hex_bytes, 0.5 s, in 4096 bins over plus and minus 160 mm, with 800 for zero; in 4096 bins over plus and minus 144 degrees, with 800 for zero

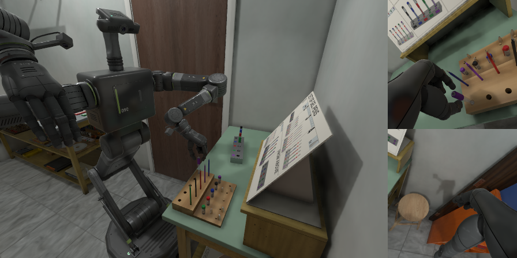R -278 152 339, 0 100 0, 80 0 -61, 96, tips 15 -12 123, 21 106 124, 4 106 125, -13 107 122, -28 104 102. L 12 468 695, 6 100 -2, -96 7 27, 13, tips 15 -27 124, 15 -66 125, 6 -44 74, -10 -41 66, -22 -39 60. Base. Camera 589, -1 42 91, 100 2 0

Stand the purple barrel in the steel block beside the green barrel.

800800800800800800000800800800800800800800800800800800800800800800804803816800800800F1A7FE7C380A803841801800800800800800800800800800800800800
